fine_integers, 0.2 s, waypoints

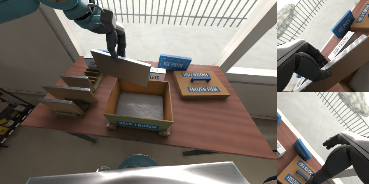R 482 -299 471, 0 0 -100, 100 0 0, 96, tips 15 -12 123, 21 106 124, 4 106 125. L 489 47 267, 2 0 -100, -90 43 -1, 11, tips 15 -32 125, 21 -58 126, 4 -58 125. Base. Head -4 53. Camera 182 -5 458, 60 -4 -80, -6 -100 0
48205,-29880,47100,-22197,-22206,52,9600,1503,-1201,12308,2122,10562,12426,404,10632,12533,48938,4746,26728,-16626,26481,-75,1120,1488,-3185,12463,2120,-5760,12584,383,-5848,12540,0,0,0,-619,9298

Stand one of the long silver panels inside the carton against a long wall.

48179,-29884,47156,-22195,-22211,38,9600,1500,-1198,12309,2123,10560,12426,403,10630,12534,46440,274,26602,-16235,26763,-136,0,1617,-4605,12054,2051,-4743,12286,419,-5346,12341,-13,13,0,-630,9274
